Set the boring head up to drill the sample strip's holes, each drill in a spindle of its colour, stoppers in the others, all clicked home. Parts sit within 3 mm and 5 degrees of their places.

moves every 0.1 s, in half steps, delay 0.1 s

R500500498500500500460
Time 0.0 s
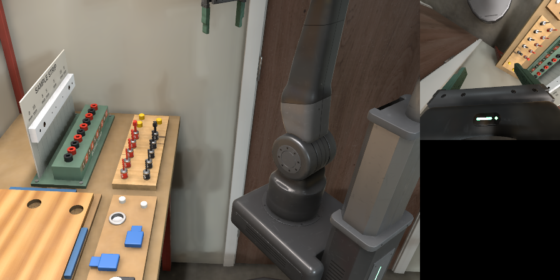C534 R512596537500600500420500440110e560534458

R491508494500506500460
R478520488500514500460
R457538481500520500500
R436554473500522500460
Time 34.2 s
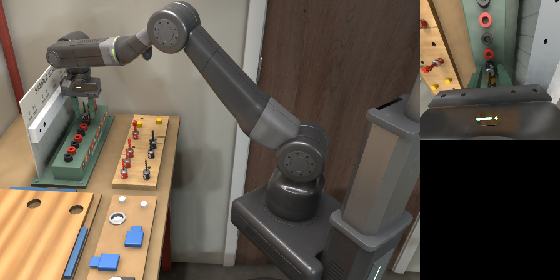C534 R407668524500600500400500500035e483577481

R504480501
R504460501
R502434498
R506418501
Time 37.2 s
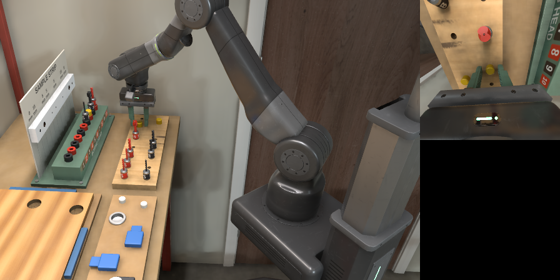C534 R447684541500600500400500500035e498566491

hold
hold
hold
hold
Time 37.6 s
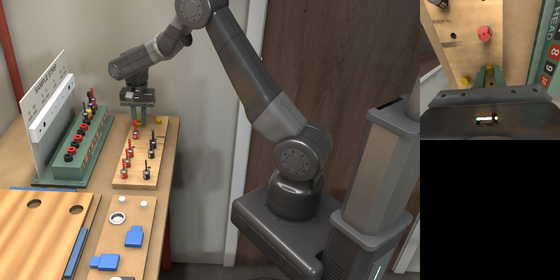C534 R447684541500600500400500500018e498566492

hold
R502490498
R502472498
R497448493
R488426488
R470424473
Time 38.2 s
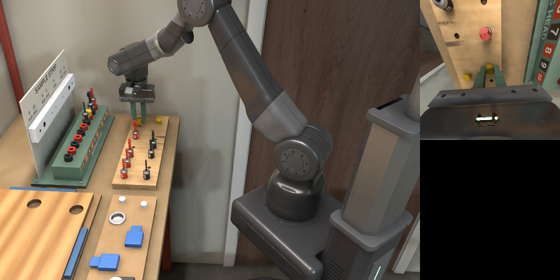C534 R446679540500600500400500500018e500563490

R451442453
R435464440
R430478436
R425486437
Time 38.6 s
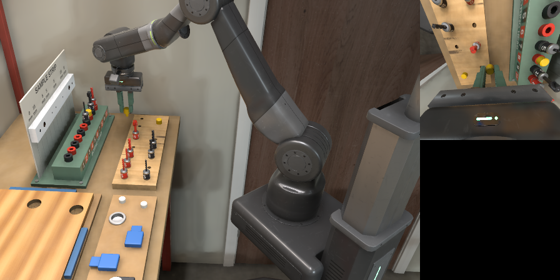C534 R436666531500600500400500500018e500560483

R423490438
R421494448
R421494464
R432496481
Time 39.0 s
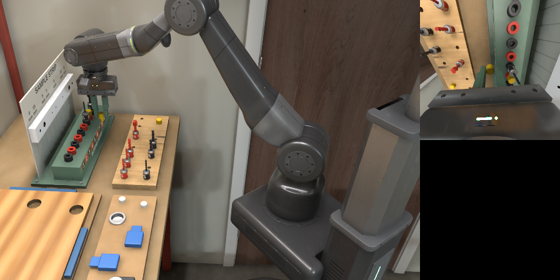C534 R419664518501600500400501500018e492565477

R453498492
R474498498
R492496501
hold
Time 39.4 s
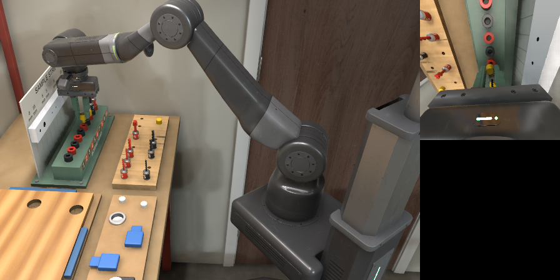C534 R407664516501600500400501500018e485572476

hold
hold
R502506500
R502516500
R504520501
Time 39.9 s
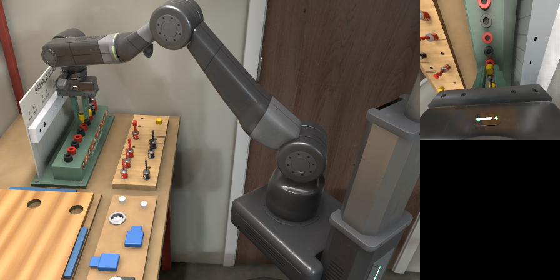C534 R407664516500600500400500500018e484573476

R504518501
R502520500
R502524500
R502526500
